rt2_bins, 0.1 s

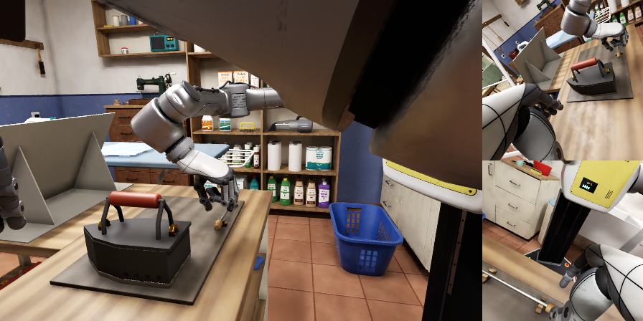R 520 -143 72, -8 -19 -98, -92 38 0, 19, tips 15 26 134, 17 76 135, 7 47 81, -11 43 71. L 749 216 207, 0 0 -100, -26 97 0, 104, tips 9 10 133, 25 -112 135, 6 -113 135, -11 -113 131. Camera 576 453 327, -18 -95 -24, -98 19 -2

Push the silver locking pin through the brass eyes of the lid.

0 130 128 119 128 128 128 212 128 129 129 127 127 129 128 128 128 128 128 128 128 128 128 128 128 128 0 128 128 128 128 128 128 128 128 128 128 128 128
